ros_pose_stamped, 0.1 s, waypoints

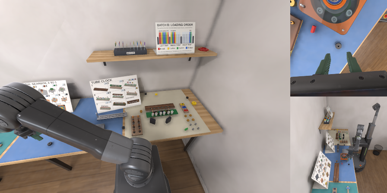R 307 612 123, 1 -1 -100, -82 -57 0, 40. Base. Head -9 41. Camera -87 -9 723, 74 -11 -66, -15 -99 0
pose: {position: {x: 0.3072, y: 0.6117, z: 0.1233}, orientation: {x: 0.886, y: -0.463, z: 0.005, w: 0.003}}
gripper: {position: 0.0397}
base: {forward: 0.0000, left: 0.0000, turn_left: 0.000}
head: {pan: -0.149, tilt: 0.722}

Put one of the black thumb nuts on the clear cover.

pose: {position: {x: 0.3052, y: 0.6162, z: 0.1060}, orientation: {x: 0.875, y: -0.485, z: 0.003, w: -0.002}}
base: {forward: 0.0000, left: -0.0001, turn_left: 0.000}
head: {pan: -0.145, tilt: 0.722}
